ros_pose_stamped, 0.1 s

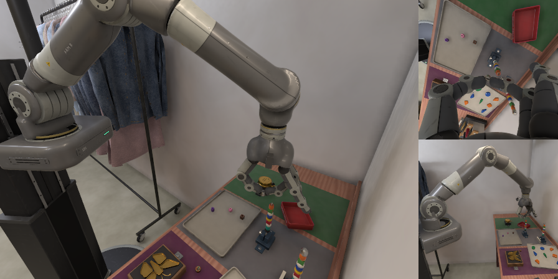R 712 -99 1067, 0 0 -100, 97 -23 0, 6, tips 0 -17 158, 30 95 176, 0 13 160, -30 107 171. Base. Camera 588 -534 1431, -6 90 -42, 100 6 0
pose: {position: {x: 0.7125, y: -0.0986, z: 1.0672}, orientation: {x: -0.786, y: -0.619, z: -0.001, w: 0.001}}
gripper: {position: 0.0061}
thumb: {thumb_x: 0.0000, thumb_y: -0.0168, thumb_z: 0.1580}
index: {index_x: 0.0303, index_y: 0.0953, index_z: 0.1762}
middle: {middle_x: 0.0000, middle_y: 0.0126, middle_z: 0.1603}
ring: {ring_x: -0.0303, ring_y: 0.1068, ring_z: 0.1711}
base: {forward: 0.0000, left: 0.0000, turn_left: 0.000}

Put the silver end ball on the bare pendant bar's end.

pose: {position: {x: 0.7287, y: -0.1049, z: 1.0731}, orientation: {x: -0.738, y: -0.675, z: -0.001, w: 0.001}}
gripper: {position: 0.0000}
thumb: {thumb_x: 0.0000, thumb_y: -0.0131, thumb_z: 0.1558}
index: {index_x: 0.0303, index_y: 0.0949, index_z: 0.1764}
middle: {middle_x: 0.0000, middle_y: 0.0066, middle_z: 0.1572}
ring: {ring_x: -0.0303, ring_y: 0.1094, ring_z: 0.1696}
base: {forward: -0.0001, left: 0.0000, turn_left: 0.000}
